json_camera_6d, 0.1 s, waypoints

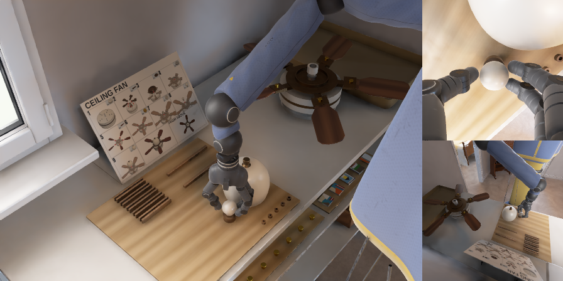R 53 197 1479, 3 75 67, 98 9 -15, 42, tips 0 -33 177, 15 32 178, -15 31 178. Base. Camera 1996, -3 -75 -66
{"arm": {"position": [0.053, 0.197, 1.479], "rotation": [0.174, -0.660, 0.731, 0.984, 0.093, -0.150], "gripper": 0.042, "thumb": [0.000, -0.033, 0.177], "index": [0.015, 0.032, 0.178], "middle": [-0.015, 0.031, 0.178]}, "base": [0.000, 0.000, 0.000]}

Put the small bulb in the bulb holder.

{"arm": {"position": [0.053, 0.197, 1.479], "rotation": [0.169, -0.659, 0.733, 0.985, 0.089, -0.147], "gripper": 0.035, "thumb": [0.000, -0.032, 0.177], "index": [0.015, 0.025, 0.178], "middle": [-0.015, 0.029, 0.178]}, "base": [0.000, 0.000, 0.000]}
